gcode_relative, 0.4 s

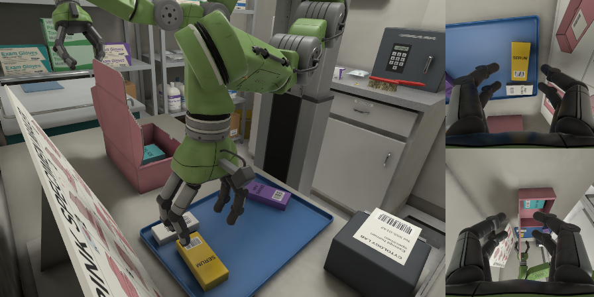R 620 -186 1130, 1 48 -88, -100 2 0, 44, tips 18 -30 146, 18 30 146, -18 30 147, -18 -31 146. L 625 376 979, 4 1 -100, 100 -6 3, 69, tips 18 43 146, 18 -42 147, -18 -42 146, -18 42 146. Base. Camera 823 639 1279, -59 -67 -46, -77 64 5

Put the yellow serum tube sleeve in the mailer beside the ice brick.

T1 G91 G1 X0.1 Y0.3 Z0.0 A0.0 B0.0 C0.0 S43.9
T2 G91 G1 X1.0 Y2.3 Z0.1 A-0.1 B-0.4 C-0.6 S69.3
